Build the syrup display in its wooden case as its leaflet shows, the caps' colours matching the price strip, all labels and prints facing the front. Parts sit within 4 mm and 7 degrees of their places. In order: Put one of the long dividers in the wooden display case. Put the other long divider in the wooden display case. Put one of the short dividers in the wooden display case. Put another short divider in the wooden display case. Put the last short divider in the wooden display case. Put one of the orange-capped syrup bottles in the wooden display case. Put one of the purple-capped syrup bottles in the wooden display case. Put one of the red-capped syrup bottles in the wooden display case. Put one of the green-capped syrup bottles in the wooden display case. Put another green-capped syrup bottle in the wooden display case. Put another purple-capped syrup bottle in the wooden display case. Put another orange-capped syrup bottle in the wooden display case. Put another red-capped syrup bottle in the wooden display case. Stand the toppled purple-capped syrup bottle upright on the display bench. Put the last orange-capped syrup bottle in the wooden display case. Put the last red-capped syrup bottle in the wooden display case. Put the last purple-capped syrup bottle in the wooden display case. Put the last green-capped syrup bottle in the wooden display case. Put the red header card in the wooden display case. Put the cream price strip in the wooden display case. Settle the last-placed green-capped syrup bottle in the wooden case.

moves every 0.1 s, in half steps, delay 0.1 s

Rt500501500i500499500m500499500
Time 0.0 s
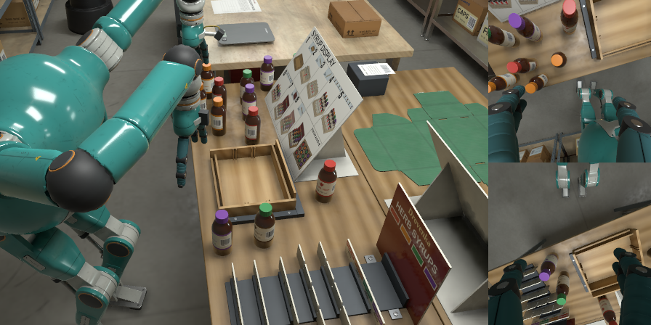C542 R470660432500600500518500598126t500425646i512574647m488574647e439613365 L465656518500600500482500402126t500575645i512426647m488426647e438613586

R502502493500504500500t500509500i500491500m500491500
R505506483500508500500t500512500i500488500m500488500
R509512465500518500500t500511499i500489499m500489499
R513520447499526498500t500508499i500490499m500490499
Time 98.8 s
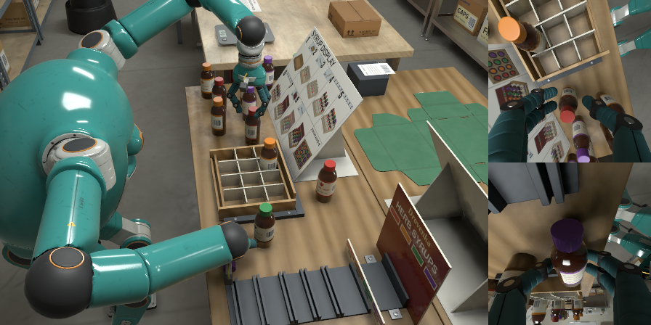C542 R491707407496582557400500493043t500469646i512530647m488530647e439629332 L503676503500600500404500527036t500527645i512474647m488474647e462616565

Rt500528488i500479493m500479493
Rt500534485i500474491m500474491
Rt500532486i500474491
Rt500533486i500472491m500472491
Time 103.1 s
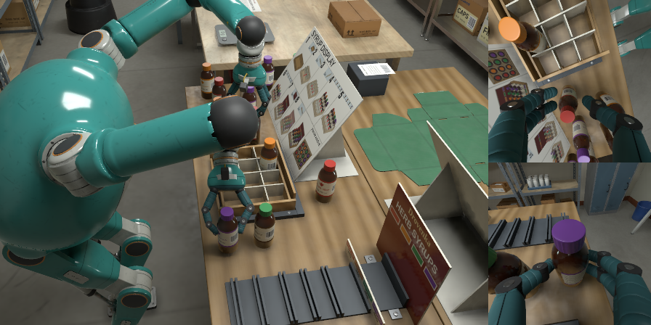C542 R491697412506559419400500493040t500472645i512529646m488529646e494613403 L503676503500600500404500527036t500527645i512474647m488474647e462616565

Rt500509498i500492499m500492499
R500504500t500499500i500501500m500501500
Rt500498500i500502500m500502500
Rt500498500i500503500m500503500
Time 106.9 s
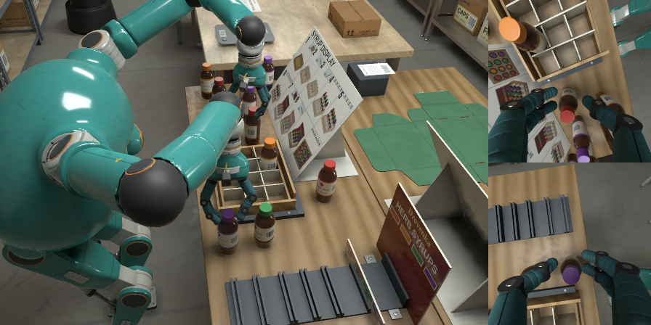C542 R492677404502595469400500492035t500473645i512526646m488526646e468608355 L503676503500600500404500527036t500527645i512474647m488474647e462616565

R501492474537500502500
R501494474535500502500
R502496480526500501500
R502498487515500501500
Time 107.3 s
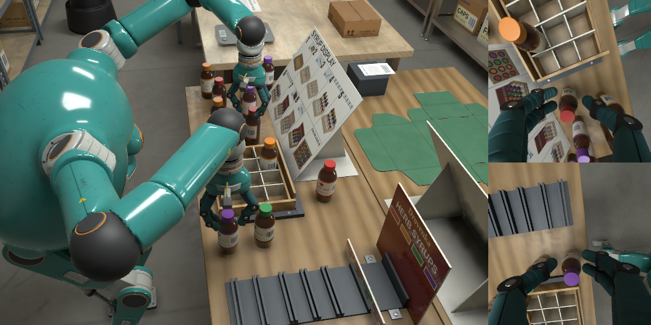C542 R492676399500600497400500493036t500473645i512526646m488526647e451621338 L503676503500600500404500527036t500527645i512474647m488474647e462616565

R502498495
R501498497502500499500
R500500500
hold
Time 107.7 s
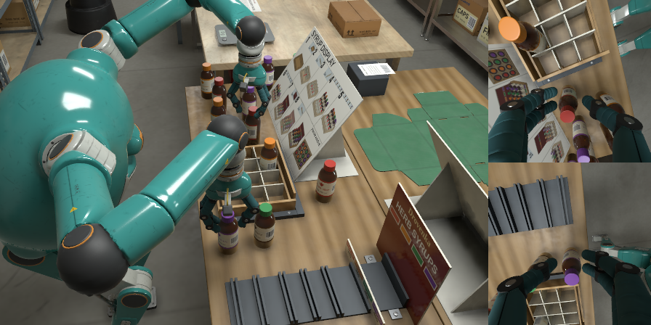C542 R492676398501600500400501493036t500473645i512526646m488526647e449622337 L503676503500600500404500527036t500527645i512474647m488474647e462616565

R499500503
R498502518
R498506535
R495516553501500502500
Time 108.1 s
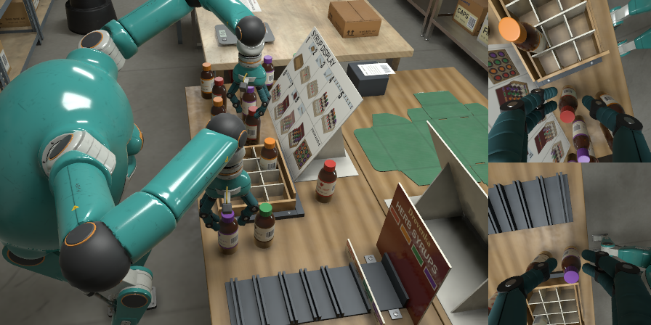C542 R492676401501600500400501493036t500473645i512526646m488526647e450622338 L503676503500600500404500527036t500527645i512474647m488474647e462616565

R494522560
R496526542
R498524518t500504500i500497500m500496500
R499520503t500512500i500489500m500488500
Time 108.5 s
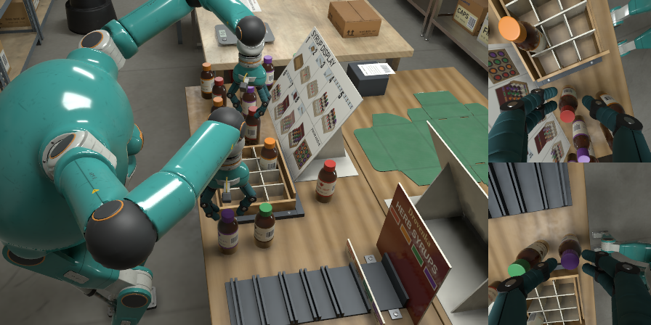C542 R491681411500600500400500493036t500473645i512526646m488526647e458617343 L503676503500600500404500527036t500527645i512474647m488474647e462616565

R500512500m500488500
R500506500t500504499i500498500m500497499
Rt500512494i500492496m500493496
Rt500525487i500483492m500484492
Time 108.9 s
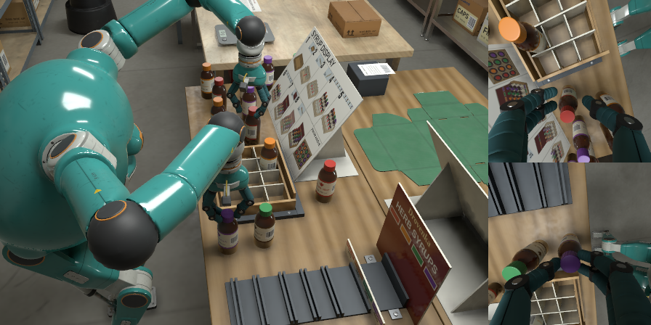C542 R491683411500600500400500493021t500481645i512520646m488518646e459617344 L503676503500600500404500527036t500527645i512474647m488474647e462616565

Rt500530483i500477490m500478490
R500498500t500528484i500477490
R500484500t500529484i500475489m500477490
R502466506500502500500
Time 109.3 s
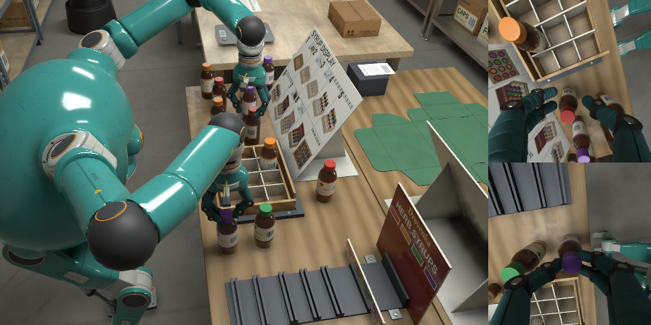C542 R491683411500600500400500493018t500483643i512519645m488517645e459618344 L503676503500600500404500527036t500527645i512474647m488474647e462616565

R505444526500508500500
R509430550500514500500i500474489
R518432570500518500500
R527444582500520500500e560466568
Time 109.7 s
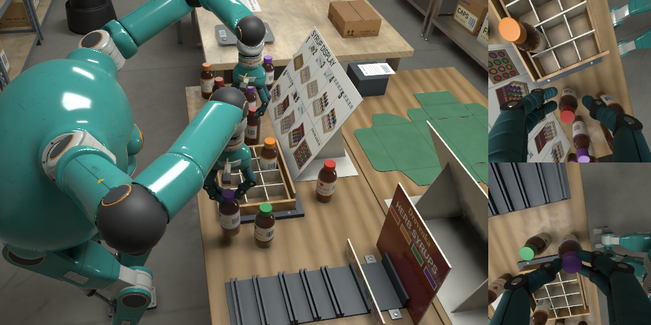C542 R492670418500600500400500500018t500483643i512519645m488517645e462613348 L503676503500600500404500527036t500527645i512474647m488474647e462616565

R541464585500522500500e567478576
R557484584500522500500
R573492574500522500500
R582494562502520499500
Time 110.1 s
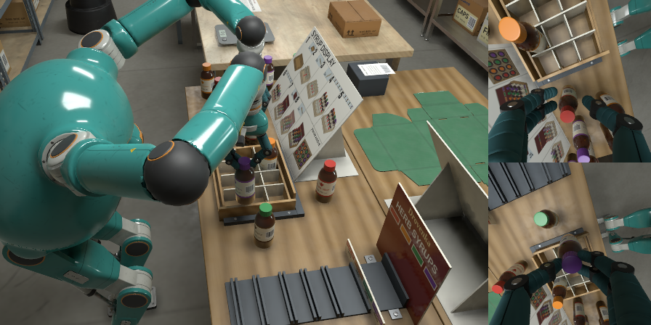C542 R503664436500600500401500516018t500483643i512519645m488517645e475607364 L503676503500600500404500527036t500527645i512474647m488474647e462616565

R584498546502518499500e535496564
R579504531499516498500
R555514517499512498500
R528522507501506497500
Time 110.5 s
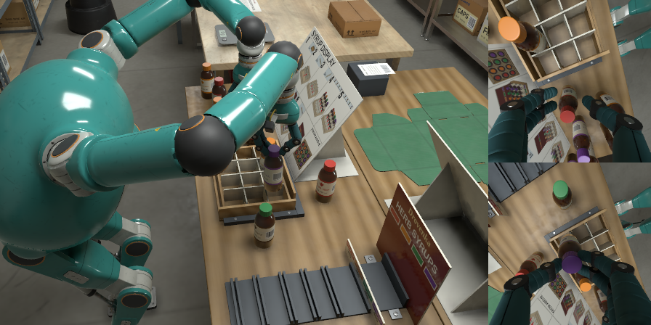C542 R520665446499600499405499530018t500483643i512519645m488517645e485607380 L503676503500600500404500527036t500527645i512474647m488474647e462616565

R509516501501502497500
hold
hold
hold
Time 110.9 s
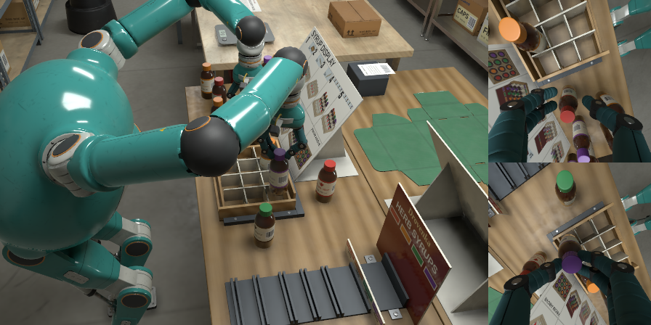C542 R522667446500600500405500531018t500483643i512519645m488517645e486608380 L503676503500600500404500527036t500527645i512474647m488474647e462616565

R502504499501500504500 L505502515
R503512501501500508500 L509506533
R503522501501500508500 L516516550
R501530502 L518522557
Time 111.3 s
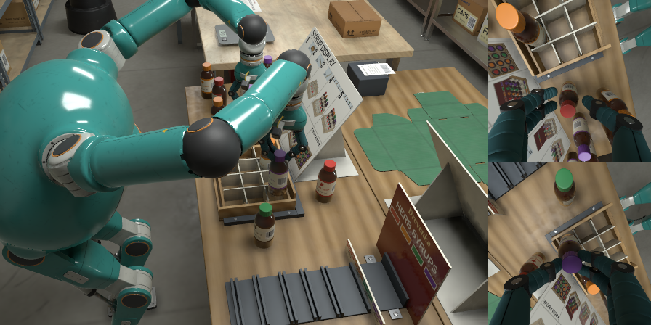C542 R522669446496600500405496531018t500483643i512519645m488517645e487609381 L504677507500600500404500527036t500527645i512474647m488474647e461617567

R500540500 L512524540
R500546500e506512498 L503524516t500496500i500505500m500504500
R499540498t500528485i500474488e504508499 L501520502t500489500i500512500m500512500
R500526500 L500512500t500489500
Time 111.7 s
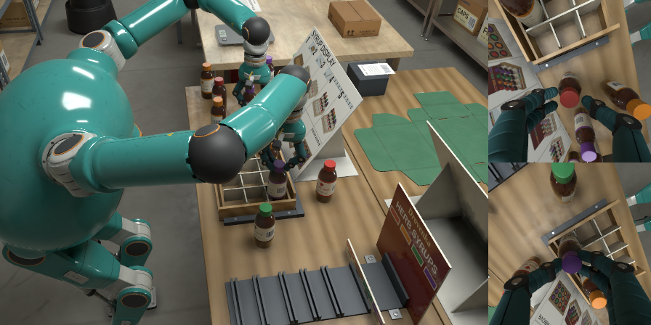C542 R522678446495600500405495531018t500483643i512519645m488517645e488612381 L506682515500600500404500527032t500525645i512476647m488476647e459620572

R500514500 L498508501t500493498i500506498m500506498
Lt500484492i500512494m500511495
Lt500472485i500521490m500519491
Lt500471484i500524489m500521490
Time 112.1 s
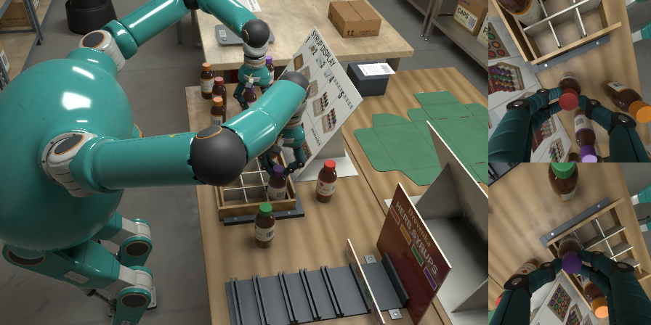C542 R522681446495600500405496531018t500483643i512519645m488517645e489613381 L506683515500600500404500527019t500518644i512482646m488483646e459621572

R500498500t500521490i500479492m500482493 L500498500t500472486i500523490m500521491
R500500500t500508497i500493498m500494498 L501484497t500478491i500519493m500516494
R500502500t500499500i500501500m500501500 L502466493500496500500t500479491i500518493
Rt500498500i500502500m500502500 L507446476500486500500t500476489i500521492m500519493
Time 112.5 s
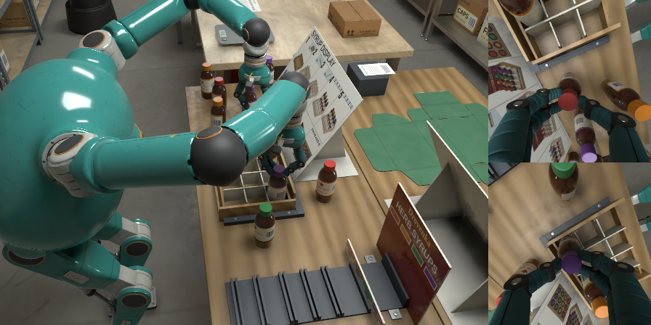C542 R522681446496600501405496531020t500482644i512520646m488518646e489614381 L506681514500600500404500527018t500518644i512482646m488483646e459621572

R499498498t500497500i500503500m500503500 L513430459500476500500t500478489i500520492m500518493e513464459
R499484498t500497500i500503500m500503500 L517422445500468500500t500475487i500523490m500520491e517456445
R498464494t500497500i500503500m500504500 L518424438500464500500t500472485i500525489m500522490e522460435
R490444472499500498500t500496500m500504500 L520428431500464500500t500470484i500526488m500524489e521464429
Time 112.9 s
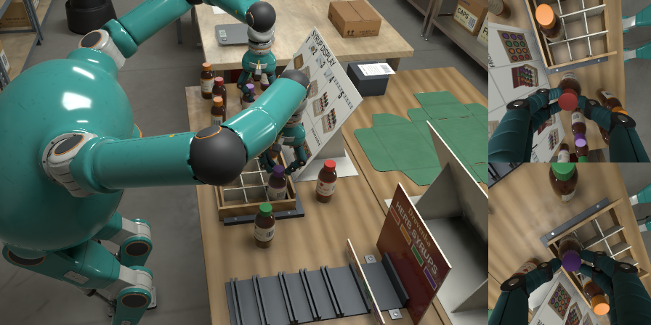C542 R522679446496600501405496531027t500479644i512524646m488522646e489613381 L510667505500600500400500508018t500518644i512482646m488483646e462614564

R482440445t500496501i500502500 L520436431500464500500e520468425
R473460418499500498500t500496501m500503500 L517460439500464500500e515476435
R469486401499500498500t500497501m500502500 L514488450500466500500
R466498393499500498500m500501501 L509526471500472500500
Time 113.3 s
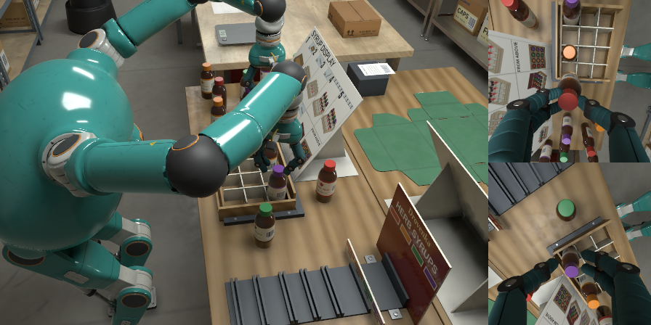C542 R517669429498600500405498531035t500474645i512526646m488526646e479611366 L514656490500600500403500477018t500518644i512482646m488483646e467607547

R466502393499500496500i500501501e433518411 L505554490500478500500
R466510399e432520422 L502558499500486500500
R471516413499500498500 L500542500
R482528443 L500522500
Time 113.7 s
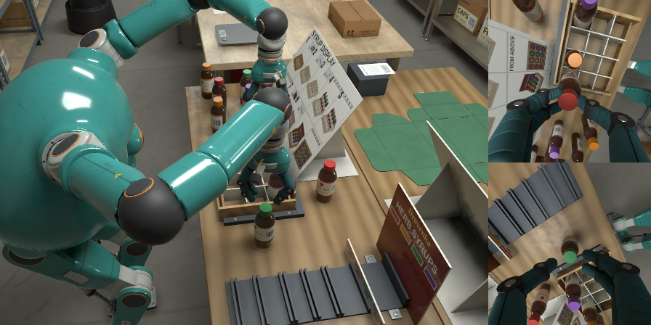C542 R510670410500600500405500531036t500473645i512527647m488526647e468614352 L515666489500600500406500467018t500518644i512482646m488483646e468610547

R493532473
R497522492
hold
hold
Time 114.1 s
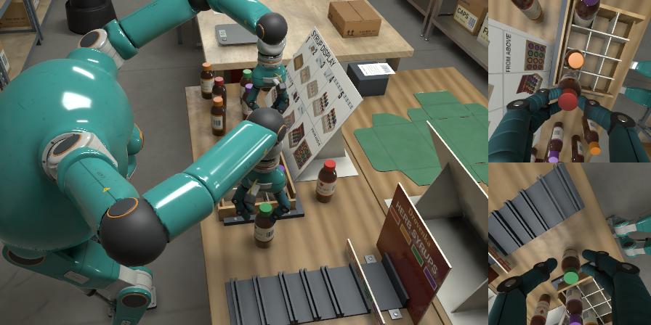C542 R509675404500600500405500531036t500473645i512527647m488526647e462618346 L515668489500600500406500467018t500518644i512482646m488483646e469611547

hold
R505504515 L497504497501502496500
R511508532 L494512496502504493500
R517516549 L497520499501502496500
R519522555 L500530500
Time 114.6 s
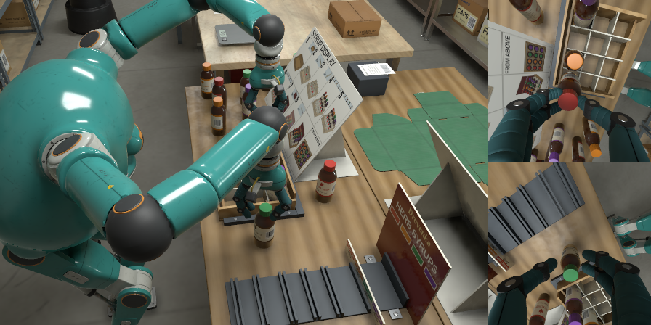C542 R510676407500600500405500531036t500473645i512527647m488526647e465617348 L514669488502600501405503468018t500518644i512482646m488483646e469611548

R513524538 L500540500
R505522515t500503501i500495500m500496500 L500546500
R501518502t500511501i500487500m500488500 L500538500
R498514501t500509500i500491500m500492500 L497526499
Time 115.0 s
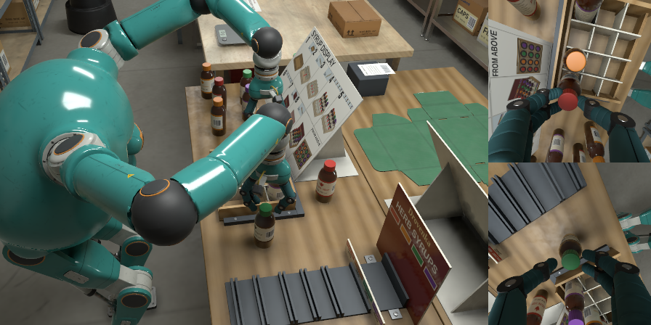C542 R513681415500600500405500531035t500473645i512526647m488525647e471617353 L514678489503600501405503468018t500518644i512482646m488483646e470615549

Rt500510497i500492498m500492498 L500514500
R500502500t500520491i500484494m500485494
Rt500530483i500476488m500476489
Rt500531482i500474488m500475488
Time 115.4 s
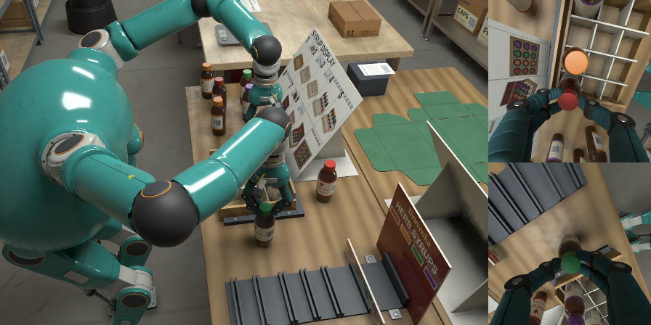C542 R513683415500600500405500531019t500482645i512518647m488517646e472617353 L514681488503600501405503469018t500518644i512482646m488483646e471617549

R500498500t500532482i500474488m500474488 Lt500477490i500520492m500518493
R501484502t500531483e497488503 L500502500t500492497i500507498m500506498
R501462504 Lt500501500i500499500m500499500
R502434518500502500500 Lt500502500i500498500m500498500
